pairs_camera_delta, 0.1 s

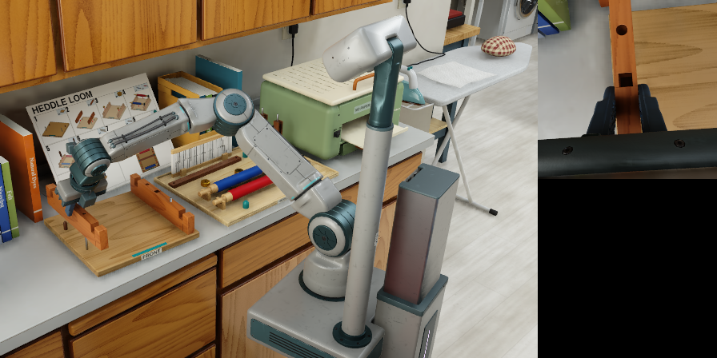R -484 74 1720, -38 55 74, 76 -27 59, 22. Base. Camera 1017, 5 -88 -47

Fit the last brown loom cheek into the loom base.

position x=+0 y=+1 z=+1 rotation rx=+0.1 ry=+0.0 rz=-0.2 grip=-22 | base forward=+0 left=+0 turn_left=+0.0
